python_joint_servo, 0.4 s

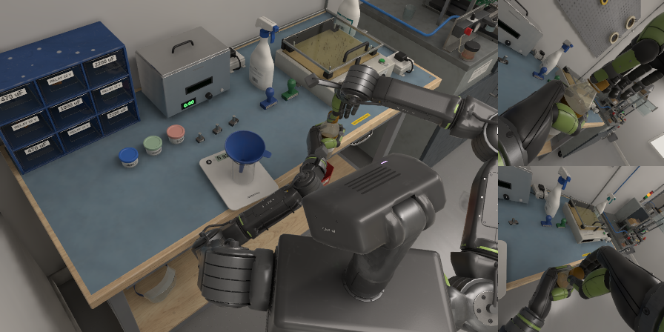R joints 120 13 -100 86 -97 80 -103, 541 3 263, 0 0 -100, 100 -8 0, 12, tips 31 35 122, 18 69 126, 4 56 123, -12 59 122, -27 61 109. L joints 34 15 -48 108 -29 -51 140, 578 -25 186, 63 -77 -3, -77 -63 -9, 0, tips 19 -39 118, 20 -50 120, 5 -41 118, -11 -46 119, -27 -60 109. Torso joints 440. Camera -297 184 1004, 65 3 -76, 10 -99 5
right.servo_j([2.087, 0.228, -1.744, 1.493, -1.702, 1.404, -1.789])
right.gripper.move(0.012)
right.move_thumb(0.031, 0.035, 0.122)
right.move_index(0.018, 0.069, 0.126)
right.move_middle(0.004, 0.056, 0.123)
right.move_ring(-0.012, 0.059, 0.122)
right.move_little(-0.027, 0.061, 0.109)
left.servo_j([0.595, 0.254, -0.839, 1.892, -0.498, -0.881, 2.443])
left.gripper.move(0.000)
left.move_thumb(0.019, -0.039, 0.118)
left.move_index(0.020, -0.050, 0.120)
left.move_middle(0.005, -0.041, 0.118)
left.move_ring(-0.011, -0.046, 0.119)
left.move_little(-0.027, -0.060, 0.109)
torso.move(0.440)

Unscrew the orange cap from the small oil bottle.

right.servo_j([2.068, 0.271, -1.718, 1.517, -1.699, 1.336, -1.904])
right.gripper.move(0.000)
right.move_thumb(0.017, 0.079, 0.092)
right.move_index(0.019, 0.029, 0.106)
right.move_middle(0.004, 0.049, 0.119)
right.move_ring(-0.012, 0.060, 0.122)
right.move_little(-0.027, 0.062, 0.109)
left.servo_j([0.595, 0.252, -0.844, 1.891, -0.506, -0.875, 2.440])
left.move_thumb(0.022, -0.076, 0.096)
left.move_index(0.019, -0.031, 0.111)
left.move_middle(0.005, -0.041, 0.117)
left.move_little(-0.026, -0.057, 0.109)
